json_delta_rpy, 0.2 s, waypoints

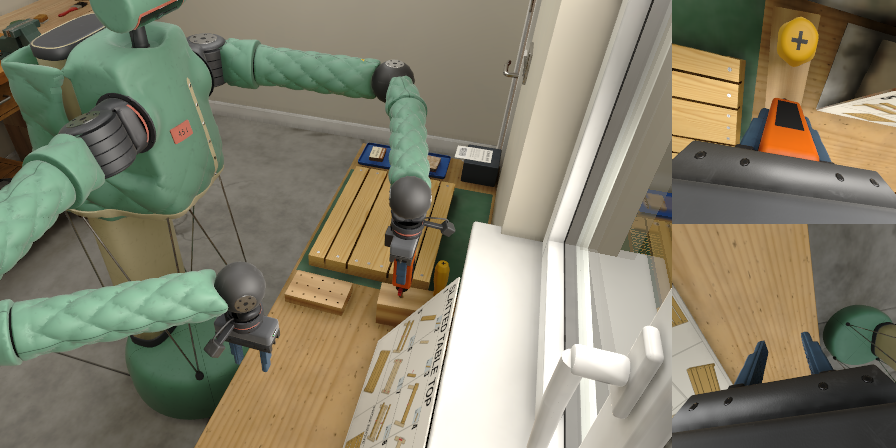R 546 -498 131, 0 0 -100, -100 -1 0, 48. L 776 -184 154, 2 0 -100, 0 -100 0, 42. Base. Camera 903 -1049 1009, -24 73 -64, 95 32 0

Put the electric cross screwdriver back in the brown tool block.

{"right": {"position": {"x": 0.0, "y": 0.0, "z": 0.1}}, "left": {"position": {"x": -0.7, "y": 0.2, "z": 0.4}, "rotation": {"roll": -0.1, "pitch": 0.0, "yaw": 0.0}, "grip": 0.66}}
